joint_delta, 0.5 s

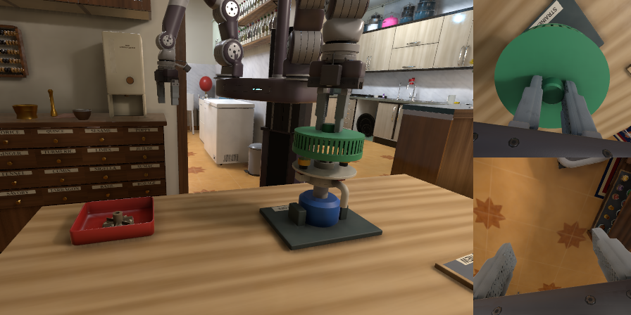R joints 15 5 34 120 0 21 -15, 321 -260 226, 0 0 -100, 0 100 0, 94. L joints 42 24 29 90 0 38 -31, 361 462 229, 0 -1 -100, -20 98 -1, 26. Torso joints 808. Base. Camera 870 716 305, -67 -69 -27, -72 69 3

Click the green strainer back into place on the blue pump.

L498510506498495488508474 B500500500
